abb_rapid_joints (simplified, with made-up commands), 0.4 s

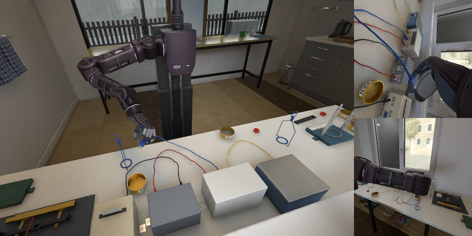R joints 59 74 -75 116 46 -35 -13, 512 -263 189, 53 -31 -79, 50 87 0, 7, tips 14 24 91, 15 49 92, 5 38 53, -8 36 47, -19 35 43. Torso joints 731. Base. Camera 971 -231 616, -79 18 -58, 25 97 -4
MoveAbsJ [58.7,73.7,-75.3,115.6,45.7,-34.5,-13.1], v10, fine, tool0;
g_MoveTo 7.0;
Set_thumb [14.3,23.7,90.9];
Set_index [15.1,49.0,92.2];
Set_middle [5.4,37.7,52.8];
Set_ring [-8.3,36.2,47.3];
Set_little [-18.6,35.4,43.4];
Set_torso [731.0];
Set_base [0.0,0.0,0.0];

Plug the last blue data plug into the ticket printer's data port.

MoveAbsJ [58.7,73.8,-75.3,115.6,45.7,-34.5,-13.2], v200, fine, tool0;
g_MoveTo 0.0;
Set_thumb [13.7,26.5,88.7];
Set_index [16.1,42.0,88.3];
Set_middle [5.4,37.7,52.7];
Set_ring [-8.5,35.4,47.0];
Set_little [-18.3,35.4,43.5];
Set_base [20.6,-71.1,0.3];
